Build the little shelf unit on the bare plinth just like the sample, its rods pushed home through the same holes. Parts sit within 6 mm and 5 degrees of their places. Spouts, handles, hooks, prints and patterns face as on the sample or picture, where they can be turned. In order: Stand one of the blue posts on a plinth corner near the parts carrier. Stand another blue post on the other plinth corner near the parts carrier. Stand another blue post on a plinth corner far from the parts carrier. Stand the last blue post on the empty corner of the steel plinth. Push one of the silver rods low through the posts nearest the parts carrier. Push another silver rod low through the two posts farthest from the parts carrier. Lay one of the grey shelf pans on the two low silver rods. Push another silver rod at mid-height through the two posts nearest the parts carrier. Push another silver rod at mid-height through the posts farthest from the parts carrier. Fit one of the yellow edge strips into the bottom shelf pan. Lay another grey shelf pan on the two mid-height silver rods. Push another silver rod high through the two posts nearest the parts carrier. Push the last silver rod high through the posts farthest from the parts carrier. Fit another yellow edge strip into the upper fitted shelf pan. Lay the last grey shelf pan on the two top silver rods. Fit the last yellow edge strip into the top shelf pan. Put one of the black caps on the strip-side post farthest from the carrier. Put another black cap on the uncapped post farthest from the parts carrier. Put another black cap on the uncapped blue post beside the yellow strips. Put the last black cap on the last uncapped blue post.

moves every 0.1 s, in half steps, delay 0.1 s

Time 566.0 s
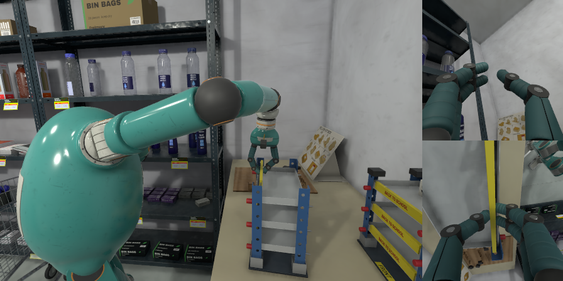C512 R541565438496599514402493520002t500490645i512509646m488509646e504504366 L422553539556417506549527417013t500515645i512485646m488485646e318598514

hold
R490504502502500500500
R482510506504500500500
R484512506
R490510504
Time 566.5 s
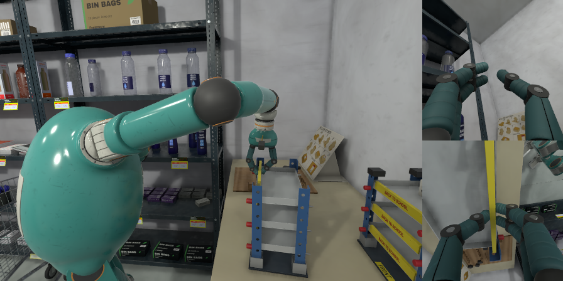C512 R539566439496599516402493520002t500490645i512509646m488509646e503504365 L422553539556417506549527417013t500515645i512485646m488485646e318598514

R496512502
R500512500
R500512500
R500512500
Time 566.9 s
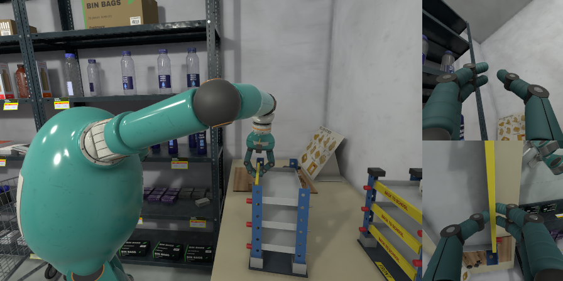C512 R538569439496599516402493520002t500490645i512509646m488509646e504505365 L422553539556417506549527417013t500515645i512485646m488485646e318598514

R500510500
hold
hold
R500518500
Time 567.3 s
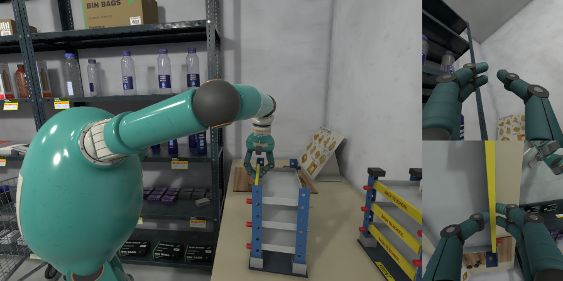C512 R538569439496599516402493520002t500490645i512509646m488509646e504505365 L422553539556417506549527417013t500515645i512485646m488485646e318598514

R500528500
R500534498
R500542498t500525485i500481491m500480490
R500540498
